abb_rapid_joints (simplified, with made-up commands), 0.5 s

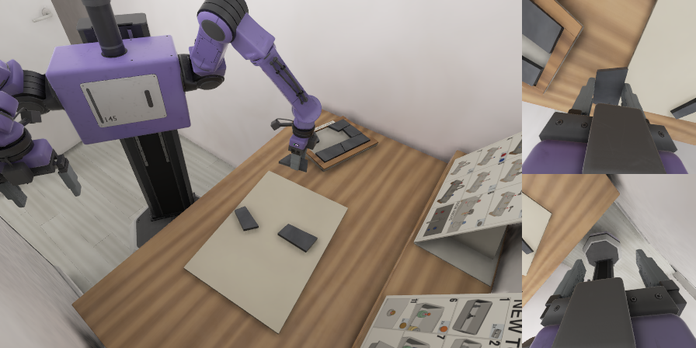R joints 159 26 37 105 -8 -90 68, 446 -155 1073, 0 0 -100, 0 -100 0, 94. L joints 143 1 -49 126 59 -43 -27, 303 489 858, 0 0 -100, 72 -69 1, 50. Torso joints 686. Base. Camera 953 143 1564, -65 21 -73, 30 95 2
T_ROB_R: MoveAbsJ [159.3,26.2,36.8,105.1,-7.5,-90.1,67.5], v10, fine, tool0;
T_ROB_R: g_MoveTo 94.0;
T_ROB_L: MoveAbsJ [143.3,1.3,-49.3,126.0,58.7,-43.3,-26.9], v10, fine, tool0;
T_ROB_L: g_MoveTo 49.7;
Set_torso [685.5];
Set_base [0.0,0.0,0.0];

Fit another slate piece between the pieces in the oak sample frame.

T_ROB_R: MoveAbsJ [159.3,26.3,36.8,105.3,-7.6,-90.0,67.5], v10, fine, tool0;
T_ROB_L: MoveAbsJ [139.3,18.0,-68.3,116.3,62.6,-50.0,-13.0], v300, fine, tool0;
T_ROB_L: g_MoveTo 39.8;
